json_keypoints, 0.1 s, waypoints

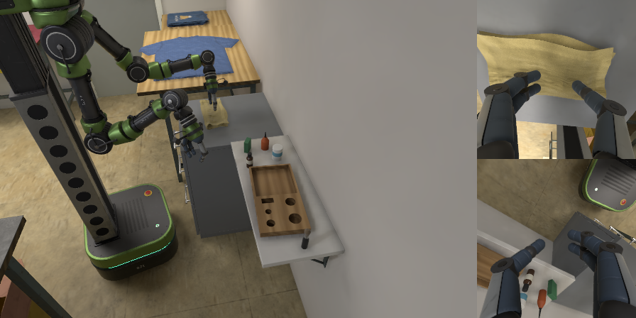R 379 -389 122, 0 0 -100, -43 90 0, 35, tips 0 -27 145, 12 25 147, -12 25 147. L 612 71 33, 1 0 -100, -17 -99 0, 48, tips 0 33 146, 12 -32 147, -12 -32 147. Base. Camera 189 -1283 904, 28 69 -67, 92 -40 -2
{"right": {"points": [379.7, -388.7, 242.0, 391.0, -413.6, 122.0, 367.2, -364.1, 122.0], "thumb": [0.0, -26.6, 145.3], "index": [11.5, 25.3, 146.5], "middle": [-11.5, 25.5, 146.9]}, "left": {"points": [611.5, 71.2, 153.1, 606.6, 37.2, 33.1, 618.3, 104.6, 33.1], "thumb": [0.0, 33.3, 145.6], "index": [11.5, -32.3, 146.5], "middle": [-11.5, -32.1, 146.6]}, "base": [0.0, 0.0, 0.000]}

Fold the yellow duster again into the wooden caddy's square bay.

{"right": {"points": [378.8, -389.6, 242.2, 390.4, -414.4, 122.2, 366.2, -364.9, 122.3], "thumb": [0.0, -26.9, 145.1], "index": [11.5, 25.0, 146.5], "middle": [-11.5, 25.6, 147.0]}, "left": {"points": [607.6, 74.3, 126.4, 602.7, 40.0, 6.5, 614.4, 108.2, 6.4], "thumb": [0.0, 34.1, 145.7], "index": [11.5, -32.4, 146.4], "middle": [-11.5, -32.0, 146.7]}, "base": [0.1, 0.4, 0.000]}
